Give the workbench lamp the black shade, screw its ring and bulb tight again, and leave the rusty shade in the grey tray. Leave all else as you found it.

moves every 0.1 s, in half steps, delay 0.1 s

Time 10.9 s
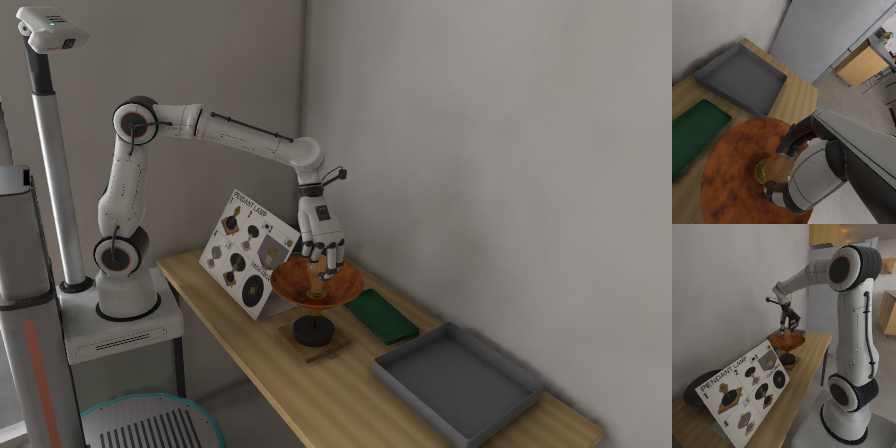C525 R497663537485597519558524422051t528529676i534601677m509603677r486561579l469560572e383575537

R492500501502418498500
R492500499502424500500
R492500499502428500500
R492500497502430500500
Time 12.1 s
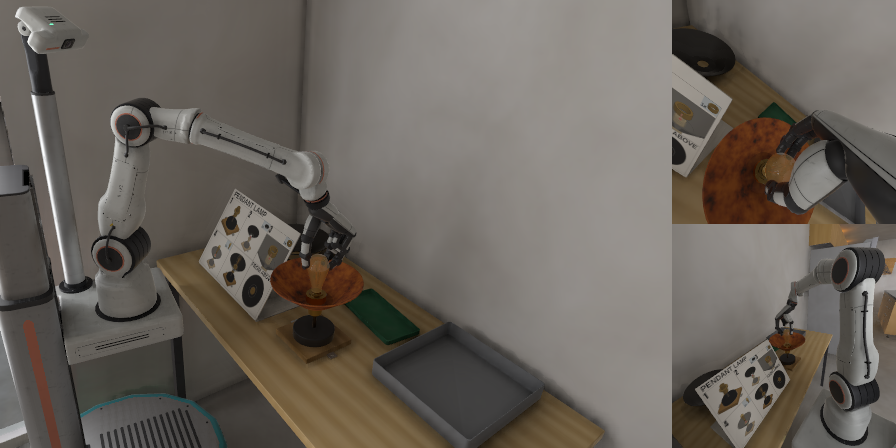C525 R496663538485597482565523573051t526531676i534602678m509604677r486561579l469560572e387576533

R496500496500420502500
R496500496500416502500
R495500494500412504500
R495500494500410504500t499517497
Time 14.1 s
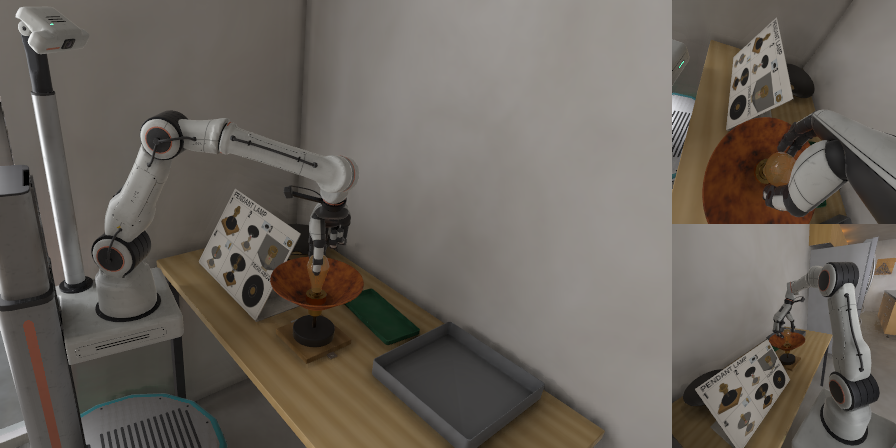C525 R496663537496597476511524596070t524521677i533612678m508612678r486559583l468559576e399580531

R502496500500586496500r500496506l501497506
R502498498500582496500r500498505l500500502
R502498498500580496500t499501500l500500503
R500498496500578496500r500500503l501500502
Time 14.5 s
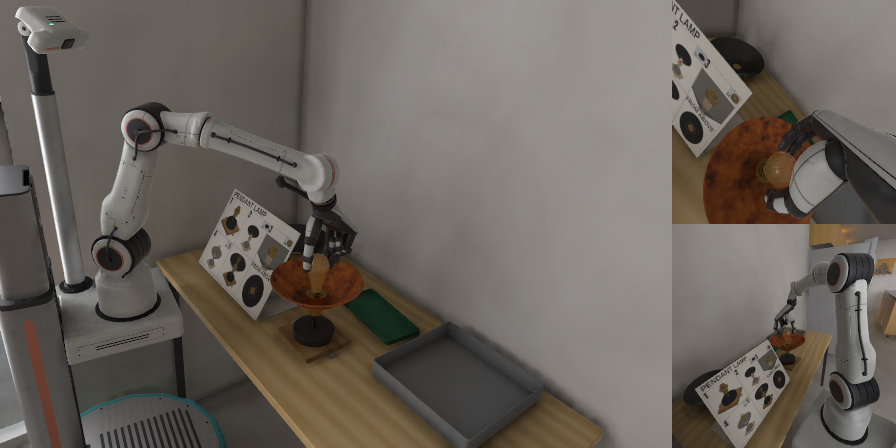C525 R496664537482597483566525571070t522520677i533612678m508612678r486556591l469556582e389576533

R500496496498574496500r500501502
R500496496498572496500r500501502l501499501
R500498498498568496500
R500498496498570496500l500500501
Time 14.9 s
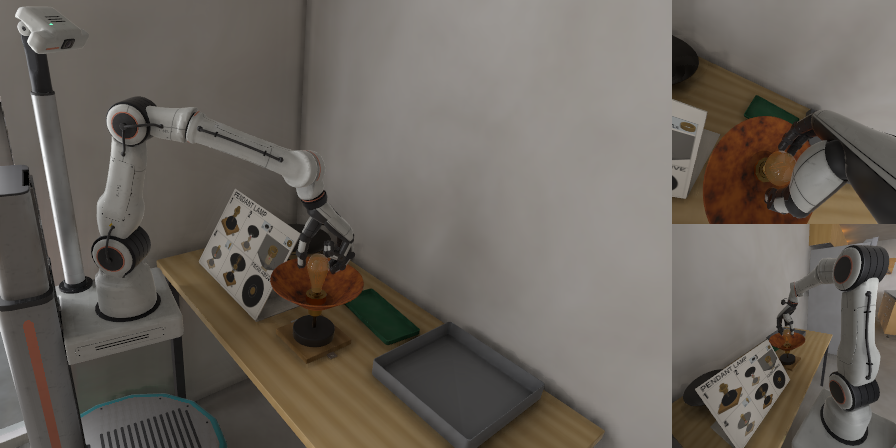C525 R496664537476597495594524525070t522521677i533612678m508612678r486557593l470555584e380574534

R500498496498570498500
R498498496498568498500
R498498496498568498500
R498498496496570500500
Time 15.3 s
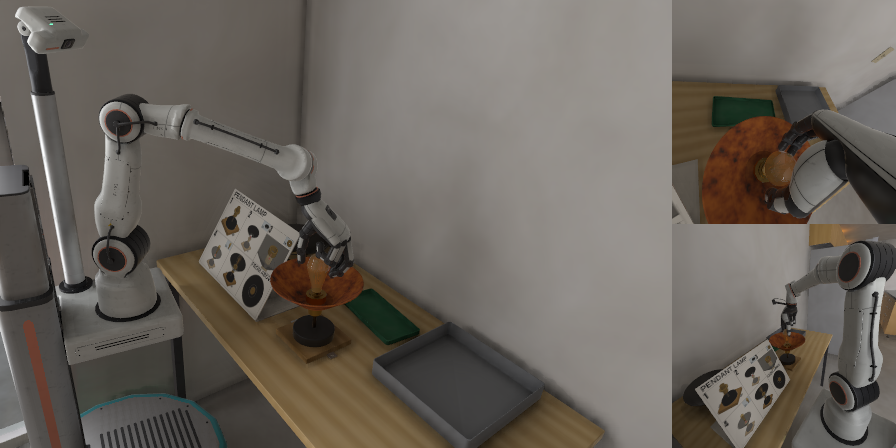C525 R496663537478597508594524474070t522521677i533612678m508612678r486557594l469556585e377574535

R498498496496574500500
R496498496498576500500
R493498495498584500500
R495500494496594502500
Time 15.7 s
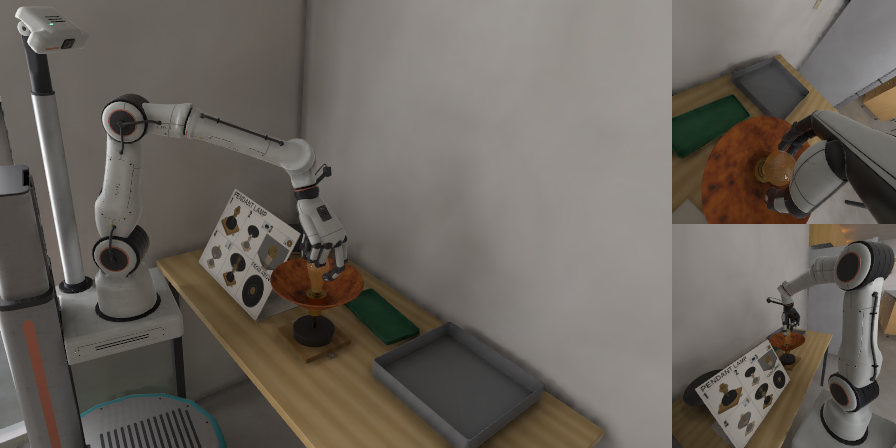C525 R496663537486597519562524425070t522521677i533612678m508612678r486557594l469556585e379574537

R496500498496598502500
R494500499498600502500
R492500499498600502500
R492502501500600504500
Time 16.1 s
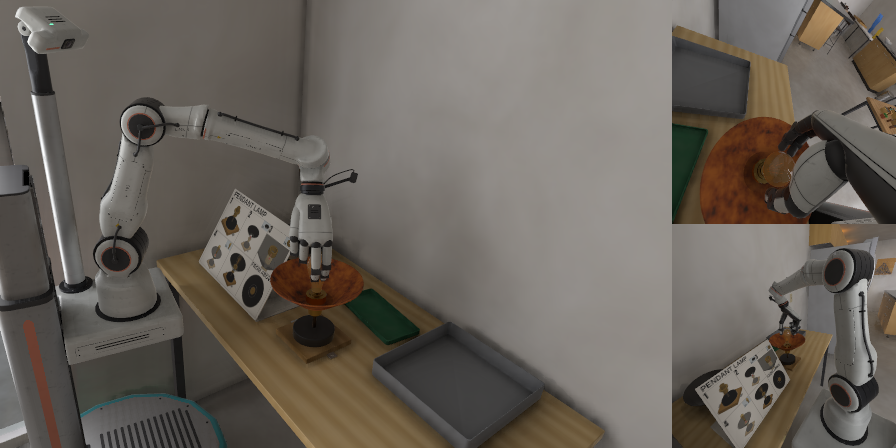C525 R496663536504597523493524403070t522521677i533612678m508612678r486557594l469556585e390576539

R494502503500600504500
R494500503500600504500
R494500505500600502500
R494502505500600502500
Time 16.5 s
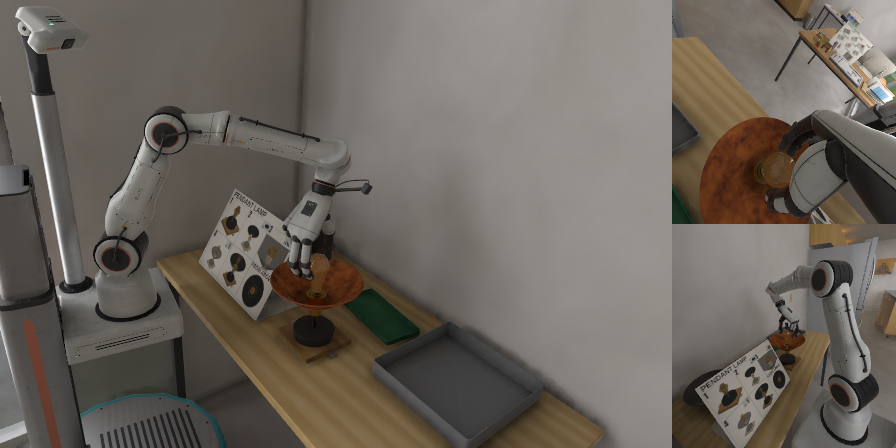C525 R495663537517597517434524429070t522521677i533612678m508612678r486557594l469556585e400580540

R494502505502602502500
R496500504502602502500
R496498504502600502500
R499498506502600500500
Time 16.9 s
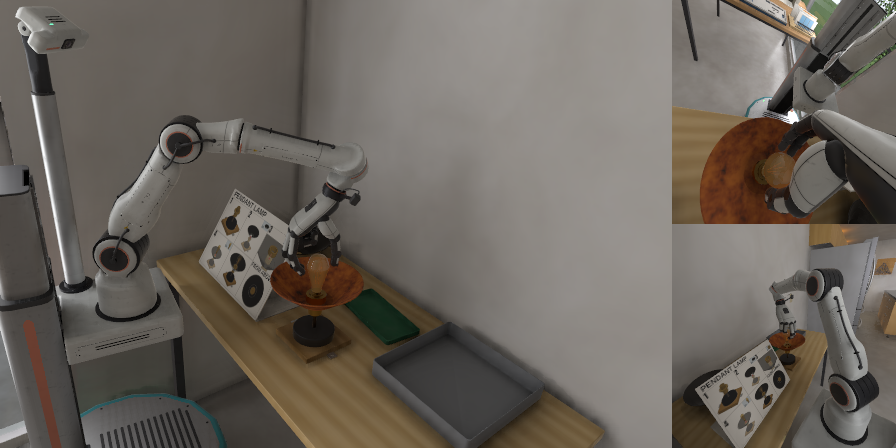C525 R495664537523597498403523505070t522521677i533612678m508612678r486557594l469556585e410585538

R498498504502580500500
R498498502502558500500
R498498500504532498500
hold
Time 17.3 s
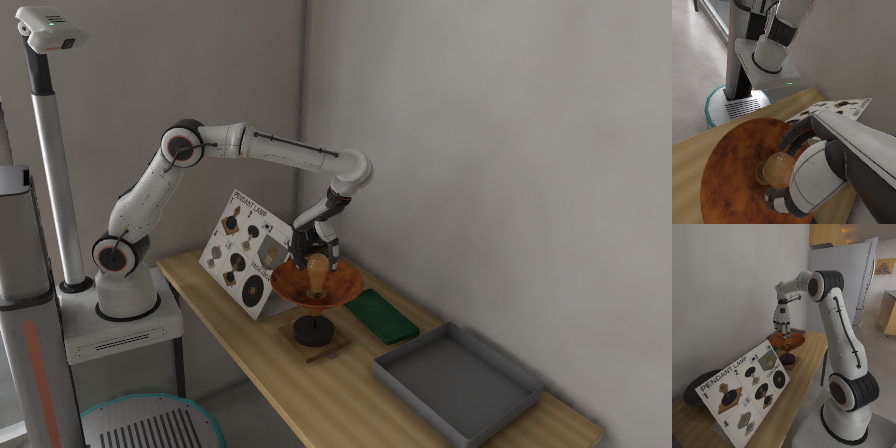C525 R495664537520597488415523548070t522521677i533612678m508612678r486557594l469556585e411586535

hold
hold
R498498500500500500500t500502500i500499500m500499500
Rt500505500i500496500m500495500
hold
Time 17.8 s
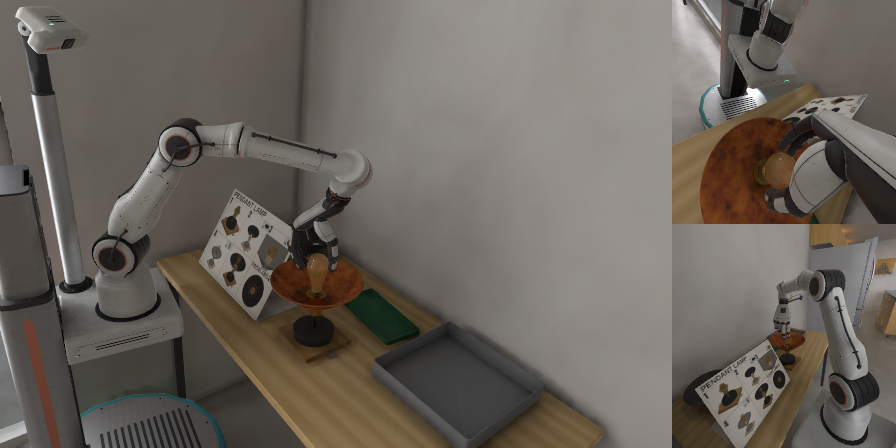C525 R495664537520597488416523548068t522522677i533612678m508612678r486557594l469556585e410585535

Rt500505500i500496500m501496500
Rt500499500i500496500m501496500
Ri501496500m500496500
Ri501496500m500496500
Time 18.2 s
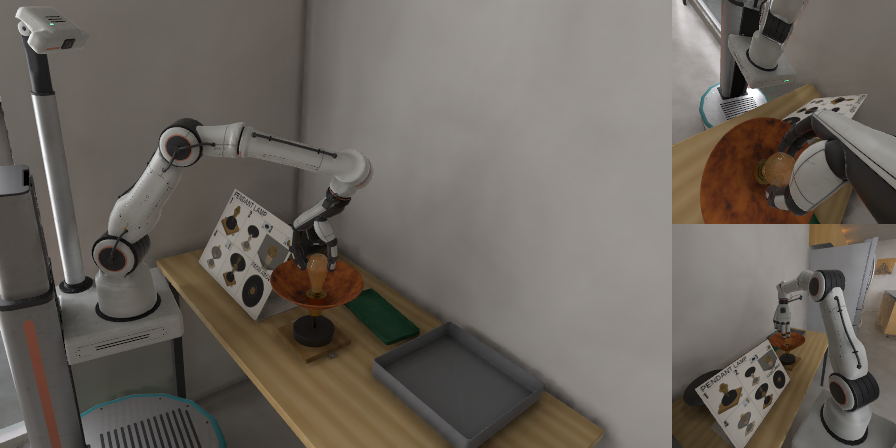C525 R495664537520597488416523548060t522525677i533606678m509605678r486557594l469556585e410585535

Ri500496500m500496500
Ri500496500m500501500
Ri500496500m500501500
Rt500504500i499500500m500498500
Rt500511499i499497500m500494499r500501497l501500497
Rt501518497i499493499m500491498r500500496l501501496
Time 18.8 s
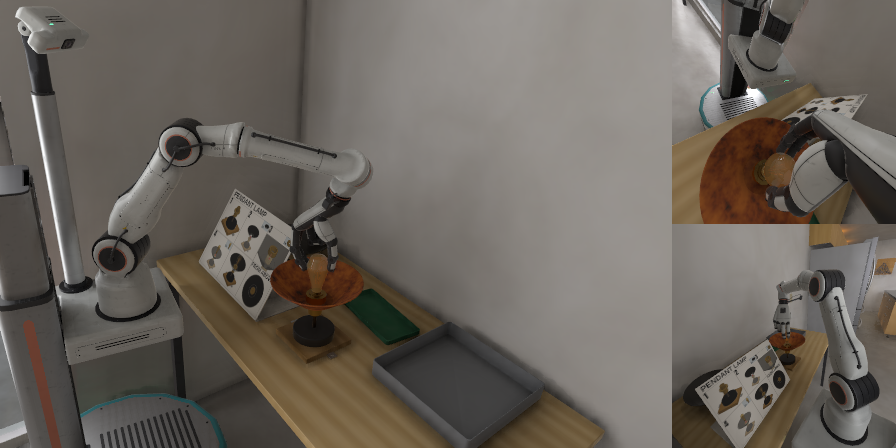C525 R495664537520597488416523548057t522525677i534602678m509603678r486557593l469556585e410585535

Rt501519496i499491498m499491497r500500496
R498498500500498500500t501520496i499489498m499489497r500500496l501501496
R496498498500482500500r500500496
R496498498500462500500r500501496l501501497
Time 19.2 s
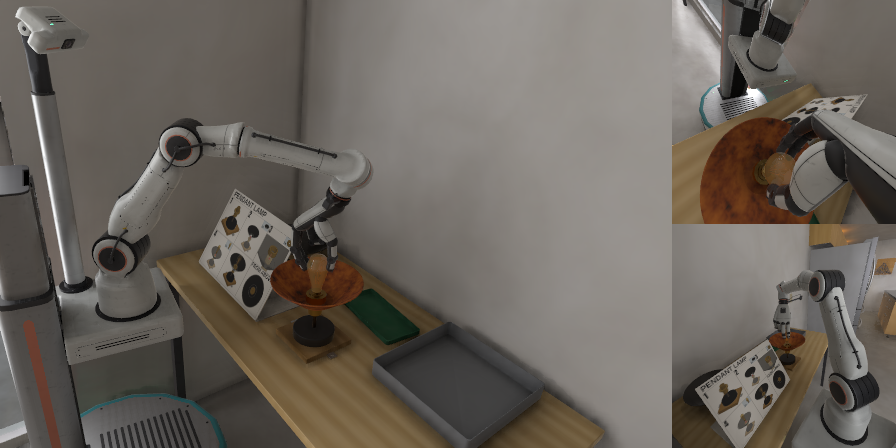C525 R495664537520597489415523547053t522527676i533601678m508602678r486557588l470557579e411586535

R496498496500434500500r500501496l500501497
R497498494500412500500
R497498494500402500500r499501496l500501497
R499498494498400500500
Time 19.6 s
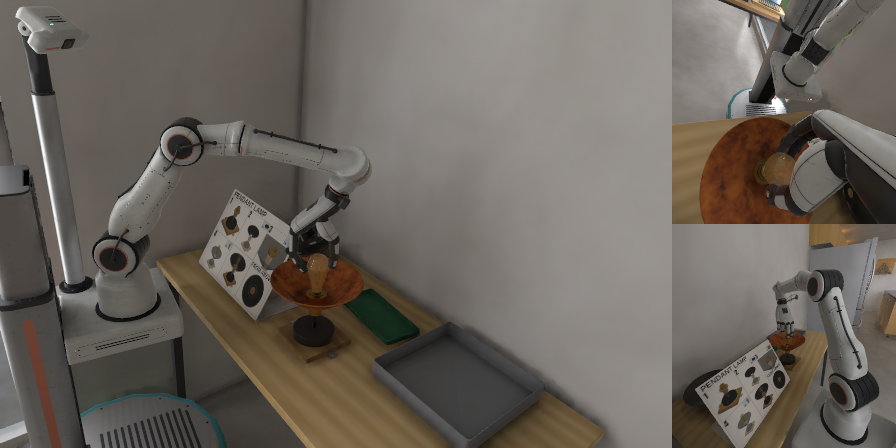C525 R495664537524597502403524496053t522527676i534601678m508601678r486558584l470558576e409585538

R502496496498398500500r499501497l500501497
R502496496498398500500
R502498498498400500500t499520497r500502498
R502498500498400498500
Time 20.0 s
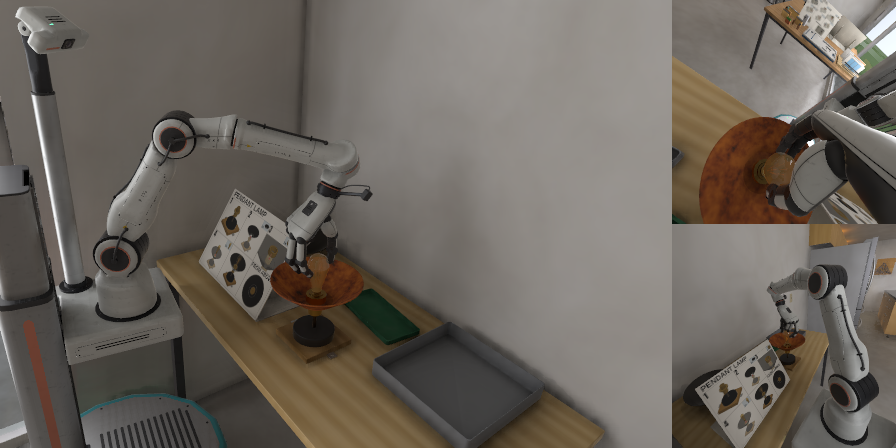C525 R496664536517597516428524435053t522526676i534601678m508601678r486559580l469559573e403582540

R502496500500400498500
R502498502500400500500
R502498502500400498500
R500498504500400498500
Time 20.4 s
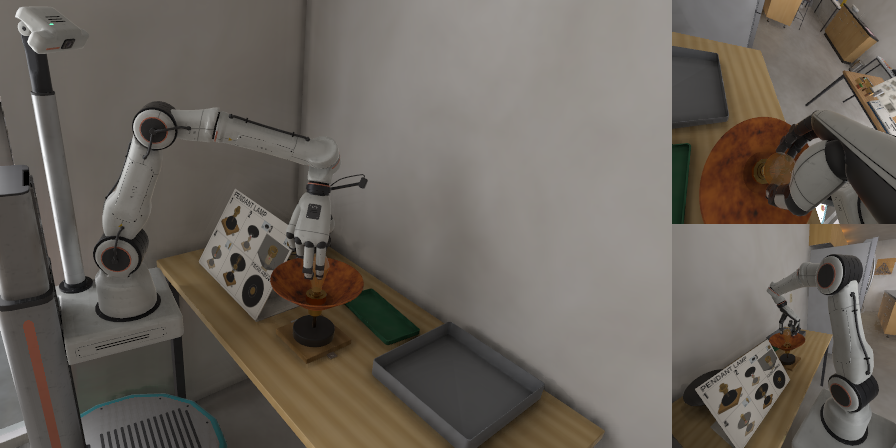C525 R496664536498597524502524403053t522527677i534601678m508601678r486560579l469559572e389576539

R500498504500398498500
R499498506502400498500
R497498506502408498500
R496498504502418498500
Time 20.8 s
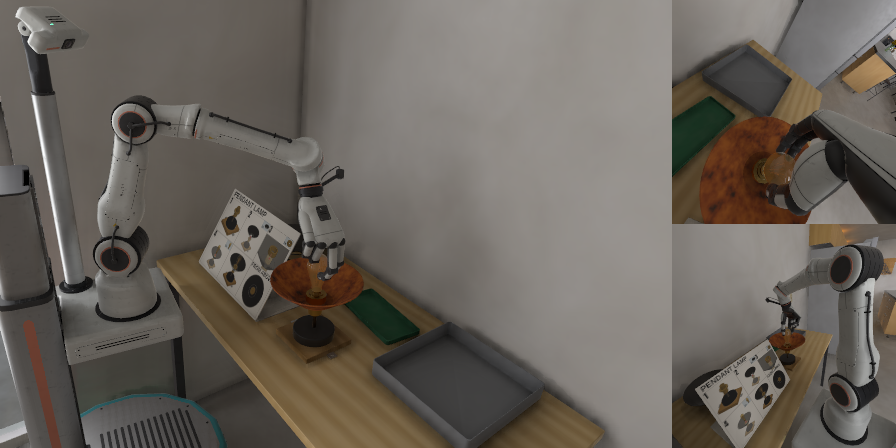C525 R497663537483597518562524426053t522528677i534602678m508602678r486560579l469559572e381574537

R496498504502424498500
R494498505504428498500
R494498505504430498500t498518496r500501500
R494500503504432500500
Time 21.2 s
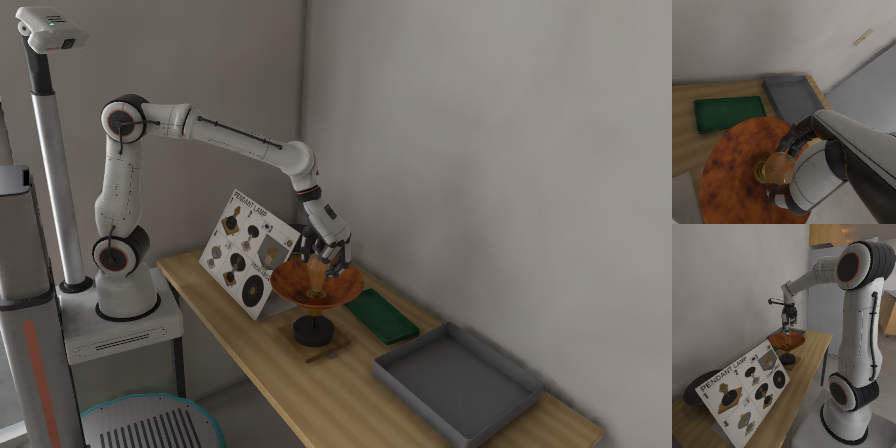C525 R497663537477597505594524474053t522528677i534602678m508603678r486560579l469559572e378574535

R494500503502432500500
R494498503502432500500
R492498503502432502500
R492498501502430502500
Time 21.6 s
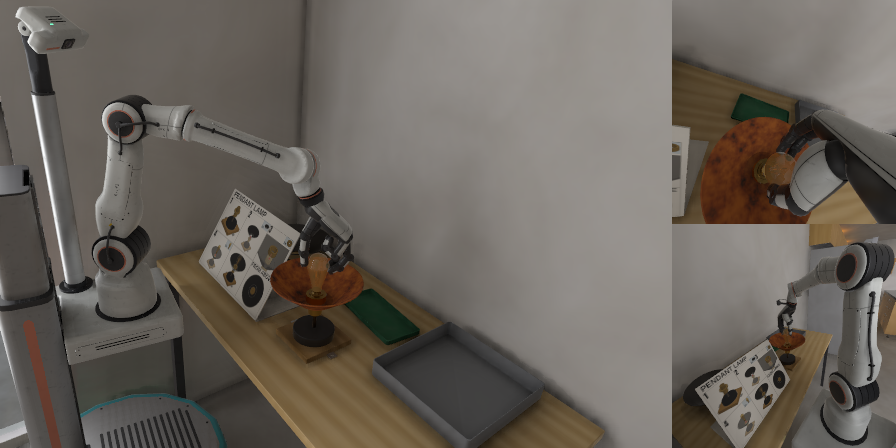C525 R497663538479597491592523531053t520528676i534602678m508603678r486561580l469559572e381574534

R492498501502430502500
R492498501502426504500
R492498501502422504500
R492498501502420502500
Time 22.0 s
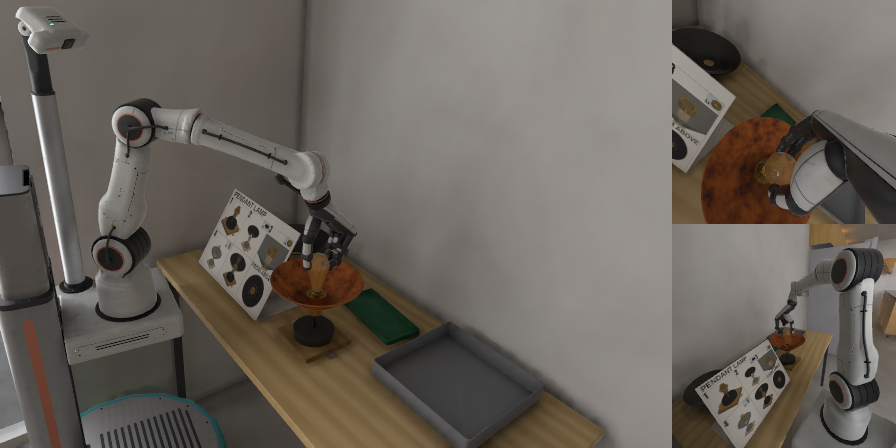C525 R496663538486597481561523575053t520528676i534602678m508603678r486561580l469559572e389576533

R492498499500418502500t502518497m501488497
R492498499500416504500
R492498499500410504500
R492498497498410504500
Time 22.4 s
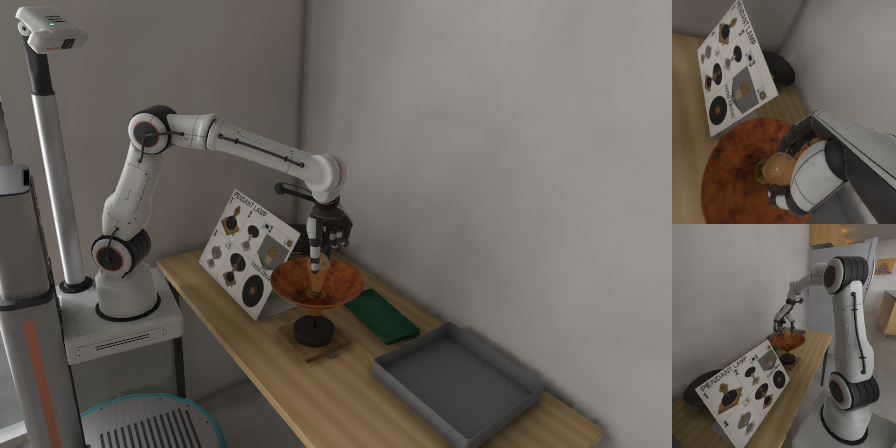C525 R496663538499597477512523596053t519527676i534601678m509602678r486561580l469559572e396579532

R494498497498420504500
R496498498498440504500
R496498498498464504500
hold
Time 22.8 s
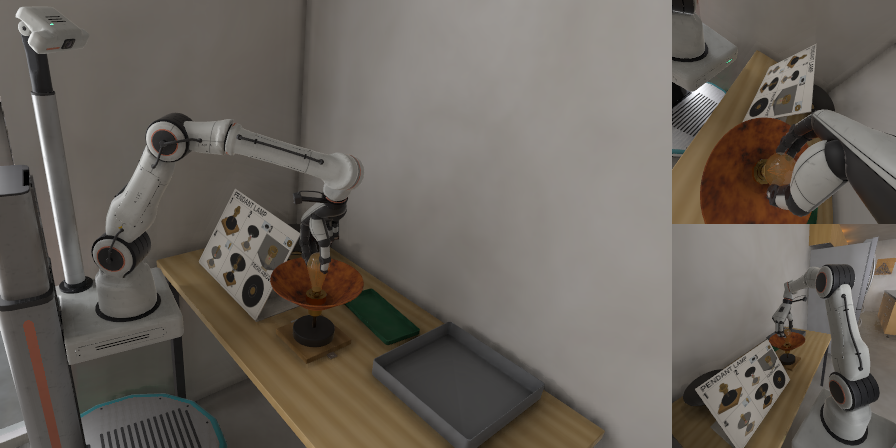C525 R496663538512597480454524585053t520527677i534601678m509602678r486561580l469559572e406583532

Rt503520497m500490497
R498498498500500502500
hold
hold
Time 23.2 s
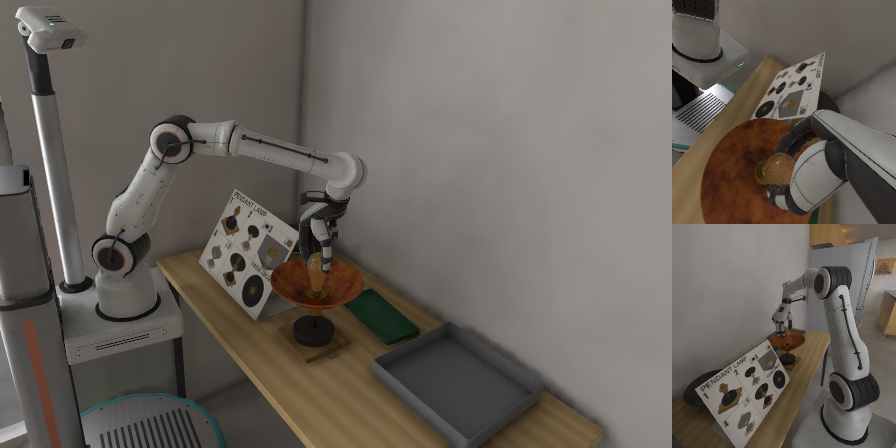C525 R496663538512597480451523584053t521527677i534601678m509602678r486561580l469559572e407583532

Rt503519497
Rt501509499i499495499m500495499
Rt500499500i500501500m500500501
Rm500501500
R498498498500502500500t500499500i500502500m500502500
R500498500500520500500t500498500i500502500m500502499
R500498502500544500500t500497500i500503500m500503500
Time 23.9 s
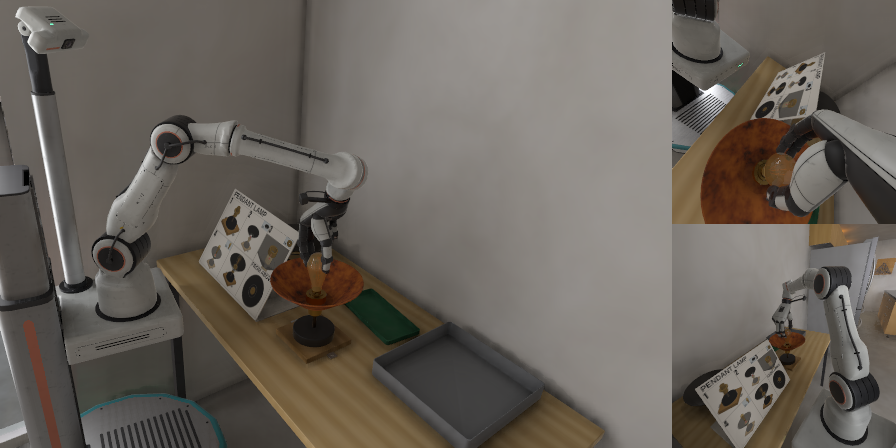C525 R496663538511597480453523585058t520525677i534603678m509604678r486561580l469559572e406583532

R500498500500566498500t501494500i500510500m500508500r500497504l500500503
R502498500500582498500t501497500i500508500m500507500r500497509l500499505
R502498500500590498500l502495506
R502498500500590498500l501497507
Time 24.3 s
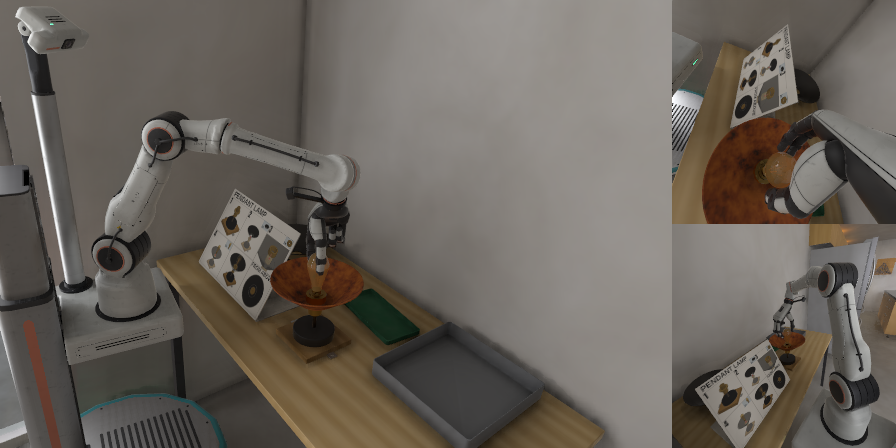C525 R496663537498597476503524597070t521520677i534612678m509612678r486558586l469558577e399580532

R502496500502586496500r500500503l500500504
R502496498499584494500r500500503l500501504
R502496496500580496500r500500503
R502498498500578496500r500500503
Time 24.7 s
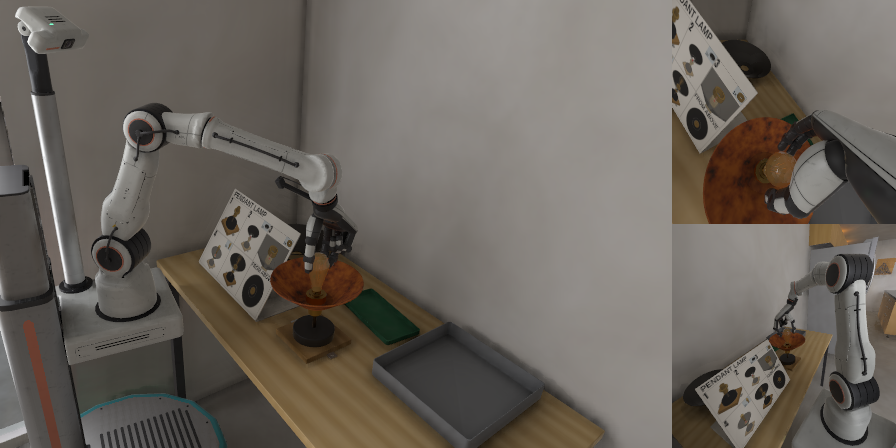C525 R496663537484597481561525575071t521520677i534612678m509612678r486558591l469556583e388576533

R500498498500574496500l501499501
R500498498498570496500
R500496498498568496500r500500501
R500498496498570498500
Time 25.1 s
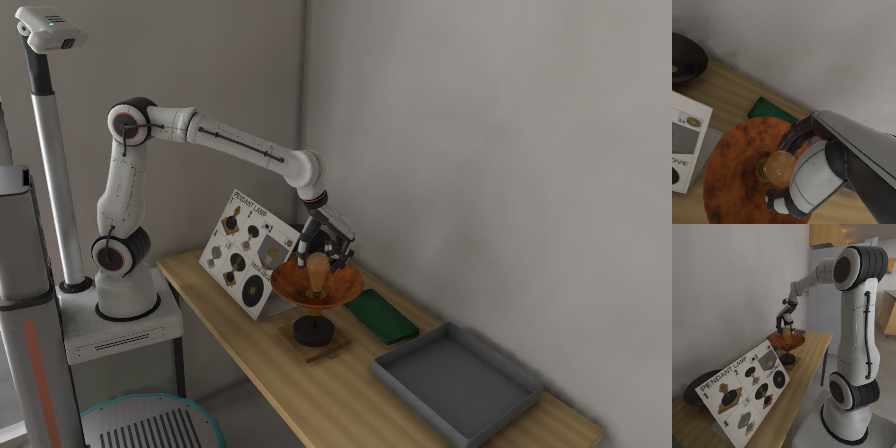C525 R496663537477597493592524531071t521520677i534612678m509612678r486557593l470555584e380574534

R498498496498570498500
R498498496498568498500
R498498498498568498500
R498498496498572498500
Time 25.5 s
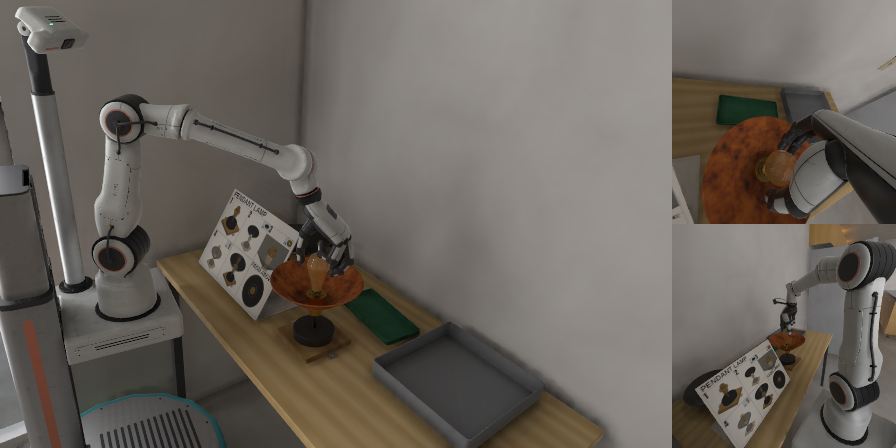C525 R496663537477597506595524480071t521520677i534612678m509612678r486557594l470555584e377574535

R498498496498574500500
R496498496498580500500
R496500496496588502500
R496500496496596502500
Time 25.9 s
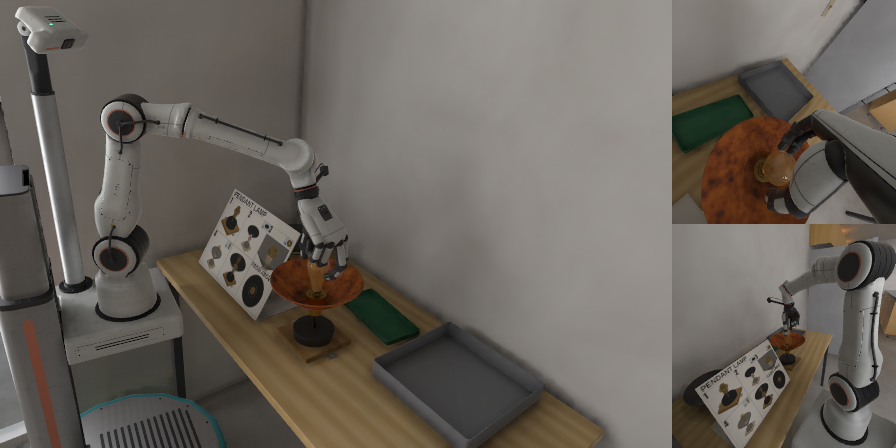C525 R496663537483597517573524436071t521520677i534612678m509612678r486557594l470555584e378574536

R496500498498600502500
R494500499498600502500
R492500501498602502500
R492502503498602504500
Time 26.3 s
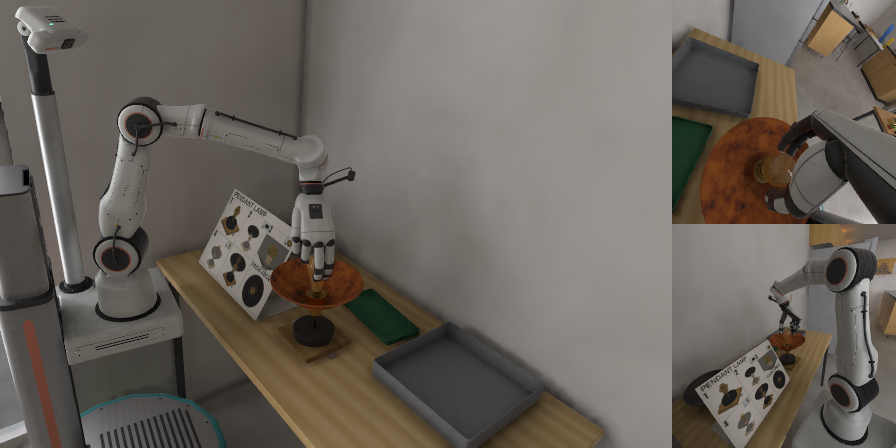C525 R496663536502597524500524403071t521520677i534612678m509612678r486557594l470555584e390577539

R494502503500600504500
R494502503500602502500
R494500505500600502500
R494500505502602502500
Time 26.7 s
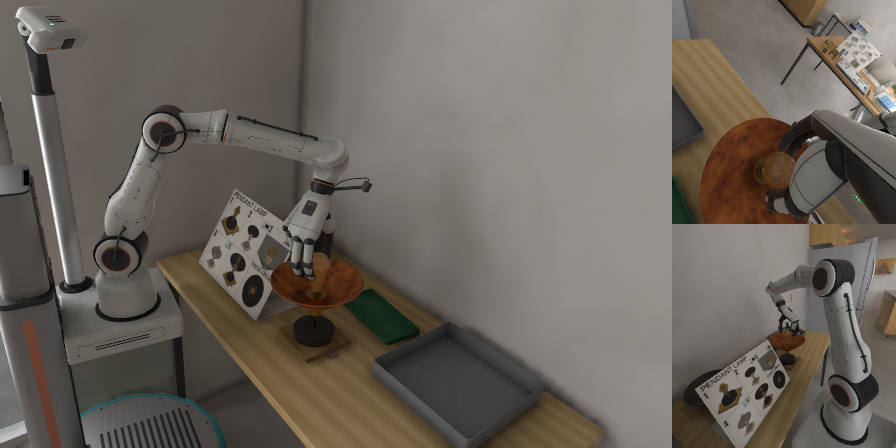C525 R495663537518597516433524430071t521520677i534612678m509612678r486557594l470555584e403581540

R494500505502602502500
R495500507502602502500
R497500506502600502500
R498500504502596500500
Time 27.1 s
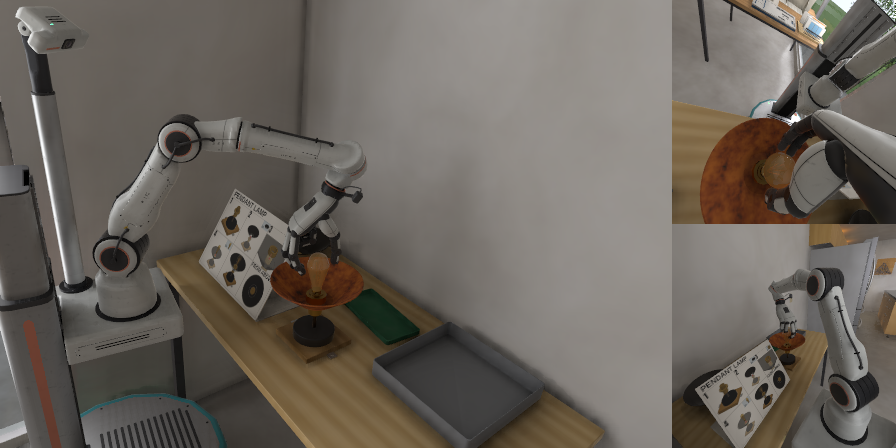C525 R495663537524597500403524496071t521520677i534612678m509612678r486557594l470555584e410585538

R498498504502580500500
R498496502504556500500
R498498502504530498500
R498498500502512498500
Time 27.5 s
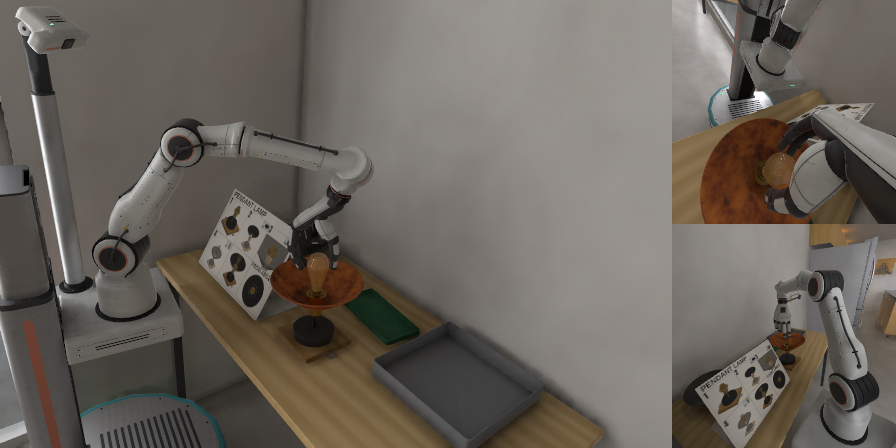C525 R495663537520597488414523546071t521520677i534612678m509612678r486557594l470555584e411586535

hold
hold
Rt500502500i500498500m500498500
Rt500505500i500495500m500495500
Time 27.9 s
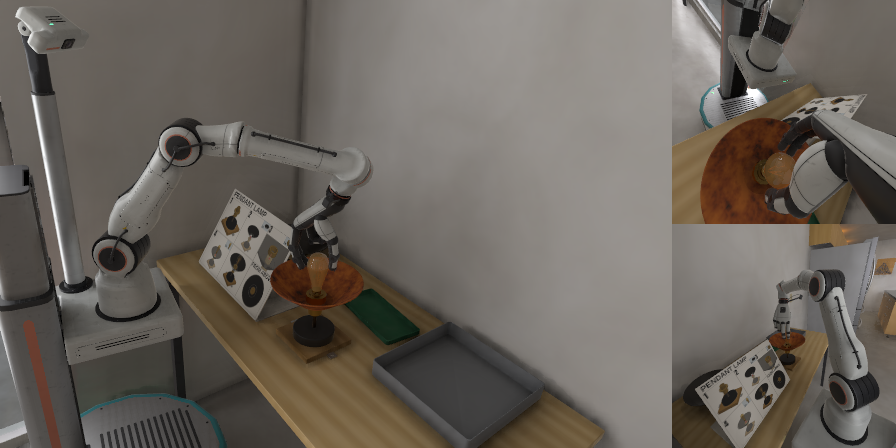C525 R495663537520597488416524548070t521521677i534612678m509612678r486557594l470555584e410585535

Rt500505500i500495500m500495500
Rt500505500i500494500m500495500
Rt500504500i500494500m500495500
Rt500499500i500494500m500495500
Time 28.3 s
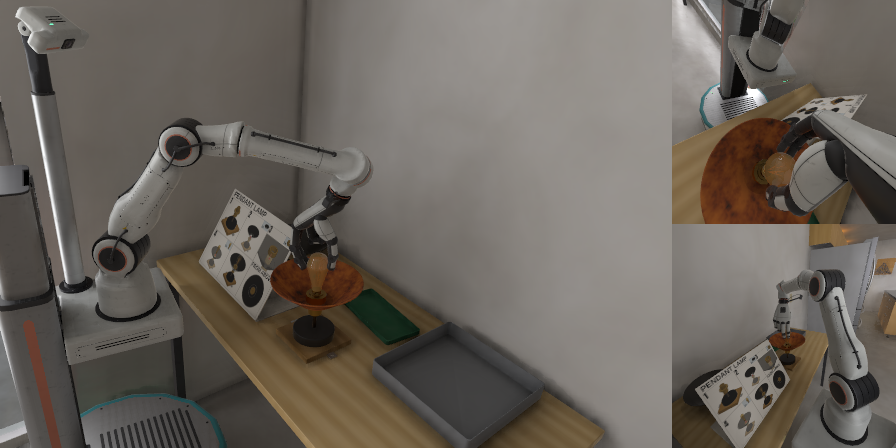C525 R496663537520597488416524548058t521525677i534604678m509605678r486557594l470555584e410585535

Ri500494500m500495500
Rt500504499i499498499m500499499
Rt501513499i499496499m500497499r500500497l500501498
Rt501520497i499493498m500494498r500500496l501500496
R498498500500498500500t501520496i499491498m500492497r500500496l501501496
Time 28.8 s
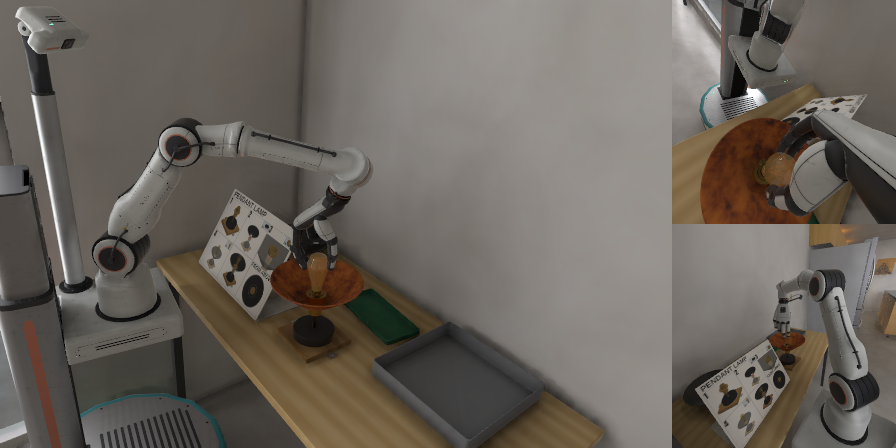C525 R496663537520597488416524548055t521527677i534602678m509603678r486557591l470556582e410585535

R496498498500482500500t501520496i499489498m499490497r500500496l501501496
R496498498500462500500r499500496l501501496
R496498496500436500500r499500496l500501497
R495498494500412502500m500491498r500501496l500500497
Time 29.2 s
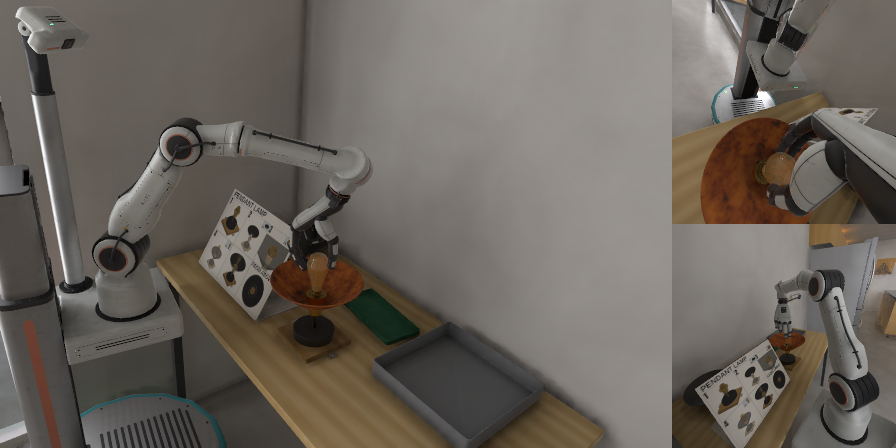C525 R495663537523597495405524522054t522527676i534602678m508602677r486557586l470557577e410585536

R497498494500402502500r500501496l500501497
R499498494498398500500
R500498496498400500500r499501497l500501497
R500498496498398500500
